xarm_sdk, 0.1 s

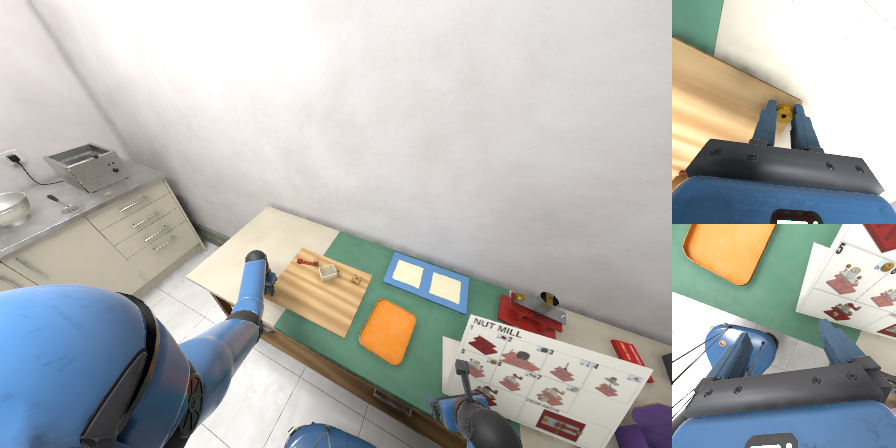R 318 -216 1039, 41 0 -91, 38 -91 17, 94. L 520 473 876, 0 0 -100, -15 99 0, 23. Base. Camera 110 26 1764, 70 23 -67, 31 -95 0
right.set_servo_cartesian([318.3, -215.5, 1038.7, 169.2, -21.7, 26.8])
right.set_gripper_position(850)
left.set_servo_cartesian([520.3, 473.4, 875.6, -179.8, -0.1, -171.3])
left.set_gripper_position(212)
base.move(0.0, 0.0, 0.0)

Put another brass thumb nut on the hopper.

right.set_servo_cartesian([318.4, -215.7, 1038.6, 169.2, -21.7, 26.8])
left.set_servo_cartesian([520.5, 473.5, 886.6, -179.9, 0.0, -171.2])
left.set_gripper_position(0)
base.move(0.1, -0.2, 0.0)
